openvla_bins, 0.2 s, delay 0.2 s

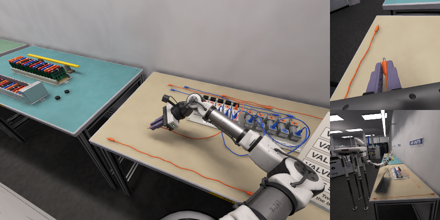R -53 73 678, -80 46 39, -4 -69 73, 10. Base. Camera 592, 0 -73 -69

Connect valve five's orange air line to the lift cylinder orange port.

163 111 120 129 142 116 1 128 128 128
